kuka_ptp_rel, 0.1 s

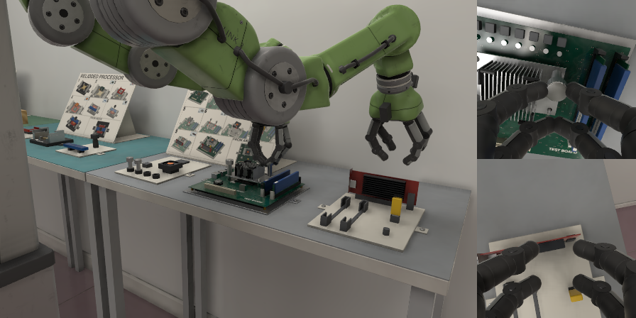R joints 18 -14 60 67 150 105 -130, 569 -337 1020, 42 -7 -90, -17 -99 0, 30, tips 18 -23 147, 18 23 147, -18 23 147, -18 -23 147. L joints -25 26 25 49 136 129 -101, 547 -34 957, -7 -2 -100, 17 -98 0, 13, tips 18 14 146, 18 -15 146, -18 -7 146, -18 3 146. Torso joints 837. Base. Camera -232 -488 1192, 79 56 -25, 58 -82 1

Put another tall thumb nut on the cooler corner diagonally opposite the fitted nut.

R: GRIP(29.9)
L: PTP_REL {A1 0.01, A2 -0.96, A3 1.86, A4 -1.13, A5 -0.43, A6 -0.71, A7 -12.14}
L: GRIP(0.0)
L: SET_thumb({thumb_x 0.0, thumb_y 9.9, thumb_z 5.0})
L: SET_index({index_x 0.0, index_y -16.1, index_z 9.0})
L: SET_middle({middle_x 0.0, middle_y -15.0, middle_z 9.0})
L: SET_ring({ring_x 0.0, ring_y 15.0, ring_z 10.0})
